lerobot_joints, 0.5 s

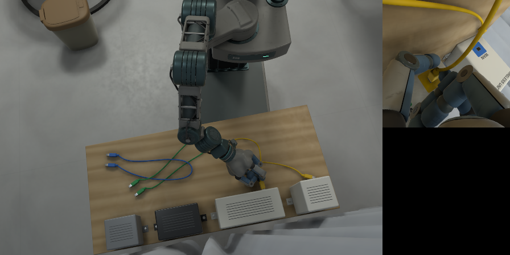R joints 65 -57 61 94 -52 -5 -58, 636 45 53, 44 73 -52, 25 46 85, 5, tips 0 -26 161, -23 0 96, 0 -2 148, 14 0 126. Torso joints 561. Base. Camera 818 -160 1211, -32 -4 -95, 4 100 -5
{"j1.pos": 65.2, "j2.pos": -57.3, "j3.pos": 60.9, "j4.pos": 94.4, "j5.pos": -52.0, "j6.pos": -4.9, "j7.pos": -58.2, "grip.pos": 3, "thumb_x.pos": 0.0, "thumb_y.pos": -25.7, "thumb_z.pos": 160.7, "index_x.pos": -23.5, "index_y.pos": 0.0, "index_z.pos": 96.1, "middle_x.pos": 0.0, "middle_y.pos": -1.9, "middle_z.pos": 147.6, "ring_x.pos": 14.0, "ring_y.pos": 0.0, "ring_z.pos": 126.2, "t1.pos": 561.1, "forward.pos": 0.0, "left.pos": 0.0, "turn_left.pos": 0.0}

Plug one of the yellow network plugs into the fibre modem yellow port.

{"j1.pos": 65.2, "j2.pos": -57.3, "j3.pos": 60.9, "j4.pos": 94.4, "j5.pos": -52.0, "j6.pos": -4.9, "j7.pos": -58.2, "grip.pos": 0, "thumb_x.pos": 0.0, "thumb_y.pos": 4.5, "thumb_z.pos": 149.9, "index_x.pos": -23.6, "index_y.pos": 0.0, "index_z.pos": 98.3, "middle_x.pos": 0.0, "middle_y.pos": -3.6, "middle_z.pos": 146.6, "ring_x.pos": 14.7, "ring_y.pos": 0.0, "ring_z.pos": 124.9, "t1.pos": 561.1, "forward.pos": 0.0, "left.pos": 0.0, "turn_left.pos": 0.0}
